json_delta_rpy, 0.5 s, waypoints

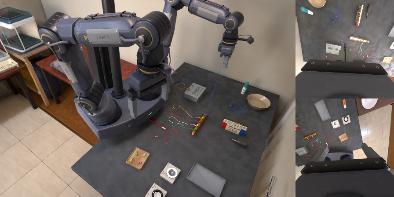R 415 -149 486, 0 0 -100, 0 -100 0, 110. L 333 433 347, 8 6 -99, 36 -93 -3, 2. Base. Camera 723 -421 882, -56 48 -67, 64 77 1

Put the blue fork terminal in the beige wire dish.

{"right": {"position": {"x": 0.3, "y": -0.2, "z": -0.2}, "rotation": {"roll": 0.0, "pitch": 0.1, "yaw": 0.0}}, "left": {"position": {"x": 89.0, "y": 171.6, "z": -1.1}, "rotation": {"roll": 7.4, "pitch": -11.9, "yaw": 12.0}, "grip": 0.00}, "base": {"forward": -0.1, "left": 0.0, "turn_left": 0.0}}
